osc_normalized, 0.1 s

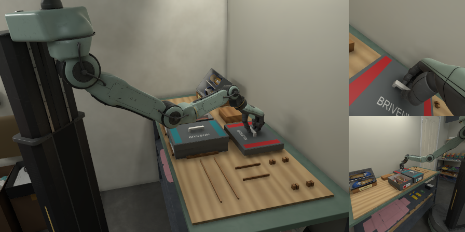R 533 644 85, 3 2 -100, 82 57 4, 9, tips 20 41 148, 30 69 150, 9 69 149, -13 49 73. Base. Camera 732 -659 767, -40 82 -41, 91 41 -7

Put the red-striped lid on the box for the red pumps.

[0.000, 0.001, 0.014, 0.000, 0.000, 0.000, 1.00, 0.000, 0.000, 0.000, 0.000, 0.000, 0.000, 0.000, 0.000, 0.000, 0.000, 0.004, -0.010, 0.000, 0.000, 0.000]
